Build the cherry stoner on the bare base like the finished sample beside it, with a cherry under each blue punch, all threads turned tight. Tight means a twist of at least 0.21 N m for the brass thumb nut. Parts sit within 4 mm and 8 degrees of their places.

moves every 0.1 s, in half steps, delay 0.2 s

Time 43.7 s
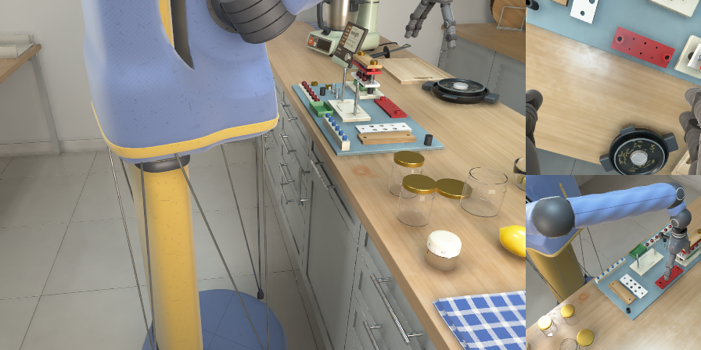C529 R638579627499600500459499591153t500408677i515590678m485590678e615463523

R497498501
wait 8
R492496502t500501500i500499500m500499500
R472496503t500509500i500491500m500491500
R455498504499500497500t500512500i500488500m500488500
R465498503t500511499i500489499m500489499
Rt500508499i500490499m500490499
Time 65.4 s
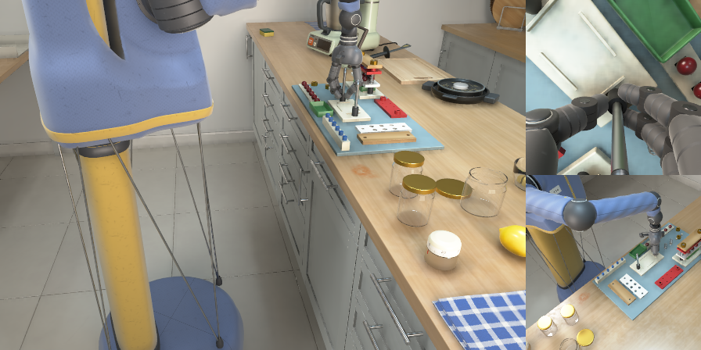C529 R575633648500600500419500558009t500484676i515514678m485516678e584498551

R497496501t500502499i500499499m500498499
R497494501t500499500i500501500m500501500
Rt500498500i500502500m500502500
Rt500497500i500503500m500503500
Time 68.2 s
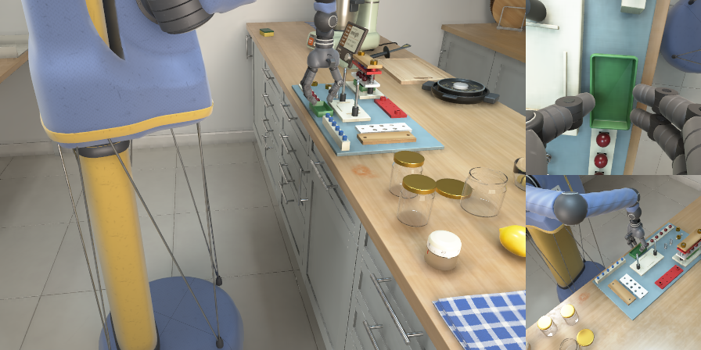C529 R552632633500600500402500480041t500468677i515531678m485531678e583489546

R496500499
R493506500
R494514501
R497518501
R497512501
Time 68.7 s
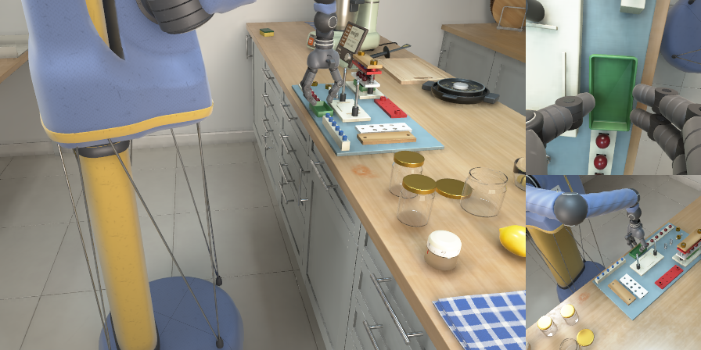C529 R552633632500600500402500480041t500468677i515531678m485531678e583490546

hold
R497498501
hold
hold
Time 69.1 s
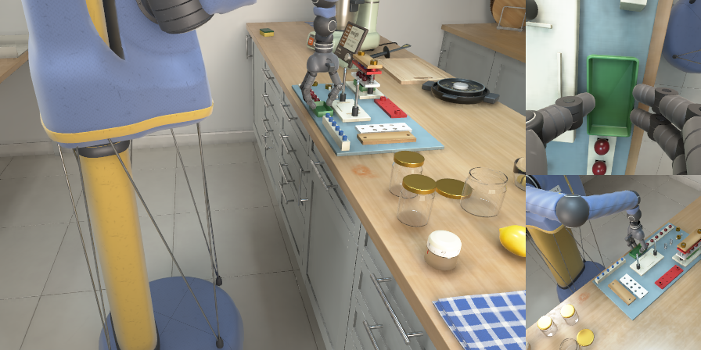C529 R552636632500600500402500480041t500468677i515531678m485531678e583491546

hold
hold
R499500502
Rt500499500
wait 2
Rt500505500i500495500m500494500
hold
Ri500495500
R497500501t500500499i500495500m500493499
Rt500500499i500494500
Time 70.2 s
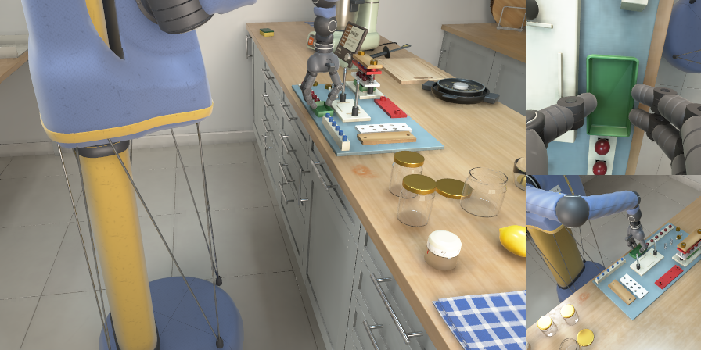C529 R552635632500600500402500480036t500470677i515528678m485528679e583491546

Rm500494500
Rt500501500i500499500m500500499
Rt500505499i500497499m500497499
Rt500510498i500494498m500494498
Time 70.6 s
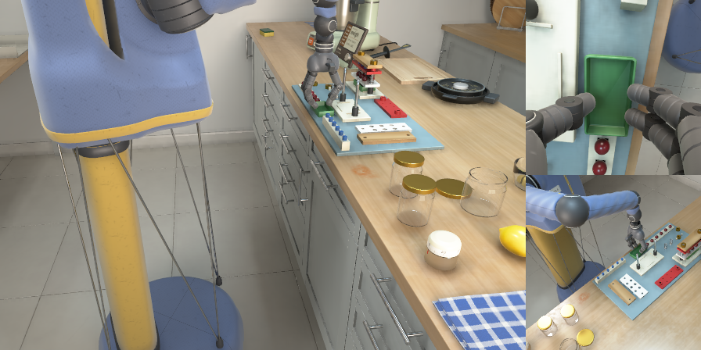C529 R552635632500600500402500480034t500468677i515525678m485525678e583492546

Rt500513496i500491497m500490497
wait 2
R497494501
R497484501
R500460500e492472490
R504434501e488454482
R514404500500502500500e483440467
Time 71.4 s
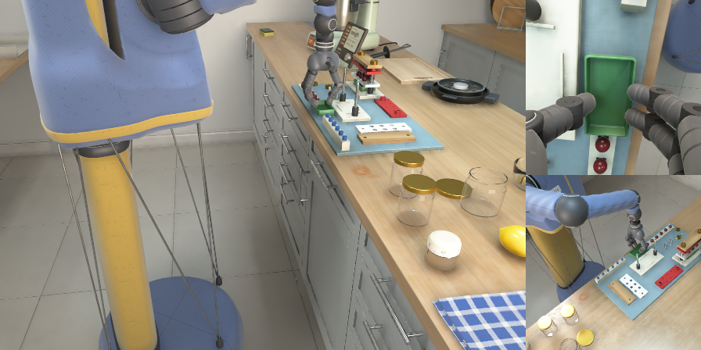C529 R553632632500600500402500480034t500469677i515525678m485525678e583488545

R527384499e480434458
R544376498500502500500e478432450
R559390498499504502500e479442455
R573448498497506501500
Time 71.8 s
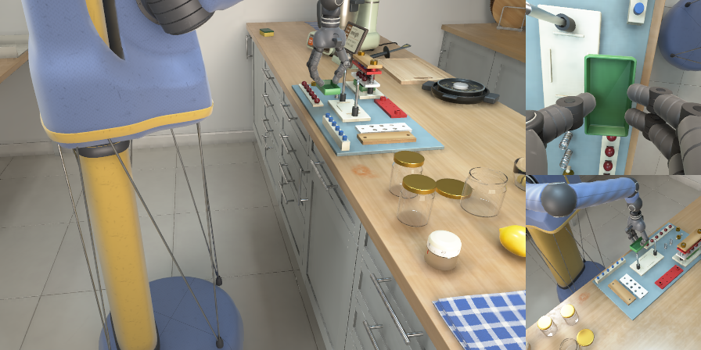C529 R559608632500600501402501482034t500469677i515525678m485525678e578473536

R578514498498506499500
R558578500
R529612500e530574520
R507608500e525568524
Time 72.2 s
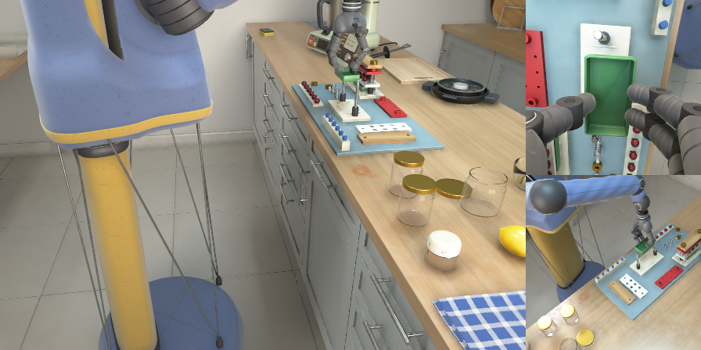C529 R574609631499600500401499485034t500469677i515525678m485525678e579475533

R497582501e518554519
R493548500
R496522499
hold
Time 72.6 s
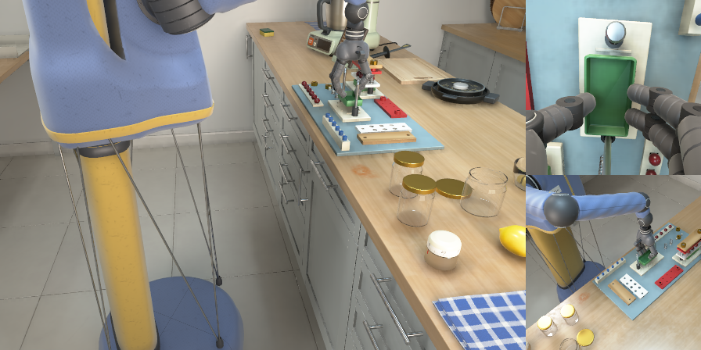C529 R576627631500600500401500485034t500469677i515525678m485525678e583486537

hold
hold
R496504499
R494508498
